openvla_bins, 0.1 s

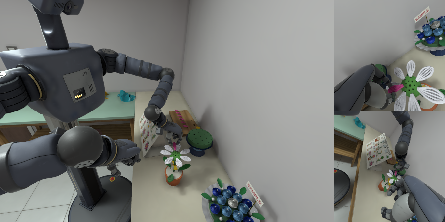R -137 174 460, -5 84 54, 38 -48 79, 17, tips 15 24 124, 16 69 125, 6 43 74, -10 40 66, -21 39 60. L 40 169 775, 0 83 55, -98 10 -15, 4, tips 16 -33 125, 16 -61 125, 6 -44 70, -10 -41 63, -21 -39 57. Base. Camera 802, 5 -84 -53

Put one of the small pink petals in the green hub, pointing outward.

128 128 128 128 128 128 46 128 128 128 128 128 128 128 128 128 128 128 128 128 128 128 127 128 129 128 128 128 0 128 128 128 128 128 128 128 128 128 128 128 128 128 128 128 128 128 128
